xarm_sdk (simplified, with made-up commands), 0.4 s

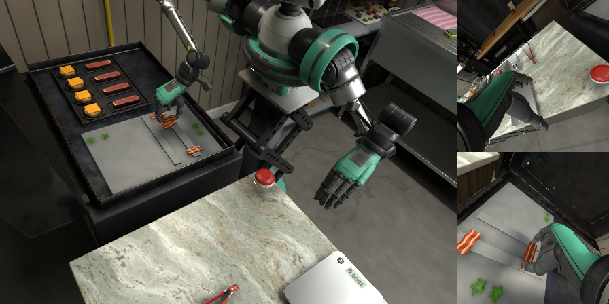R 452 -59 68, 0 1 -100, 99 -17 0, 29, tips 15 15 124, 15 75 125, 6 44 66, -10 41 59, -21 40 53. L 322 495 194, 0 0 -100, -100 0 0, 96, tips 15 12 123, 21 -106 124, 4 -106 125, -13 -107 122, -28 -104 102. Base. Camera 942 668 848, -52 -46 -72, -76 64 14
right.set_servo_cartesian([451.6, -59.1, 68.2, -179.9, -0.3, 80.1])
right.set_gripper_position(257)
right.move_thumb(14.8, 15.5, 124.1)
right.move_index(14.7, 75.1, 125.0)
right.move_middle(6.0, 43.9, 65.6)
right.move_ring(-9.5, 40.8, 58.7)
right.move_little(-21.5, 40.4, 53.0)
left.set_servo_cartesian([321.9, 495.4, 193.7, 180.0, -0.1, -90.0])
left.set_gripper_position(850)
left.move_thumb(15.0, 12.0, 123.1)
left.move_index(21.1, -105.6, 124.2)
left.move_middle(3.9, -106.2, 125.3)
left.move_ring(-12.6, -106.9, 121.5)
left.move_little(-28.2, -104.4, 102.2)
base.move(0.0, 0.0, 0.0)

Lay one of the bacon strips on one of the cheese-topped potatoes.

right.set_servo_cartesian([482.3, -152.5, 68.4, -180.0, 0.0, 74.7])
right.set_gripper_position(124)
right.move_thumb(14.9, 21.6, 123.5)
right.move_index(15.3, 69.1, 124.3)
right.move_middle(6.0, 43.9, 65.1)
right.move_ring(-10.5, 41.8, 57.7)
right.move_little(-21.2, 40.5, 52.7)
left.set_servo_cartesian([321.8, 495.2, 193.6, 180.0, 0.0, -90.0])
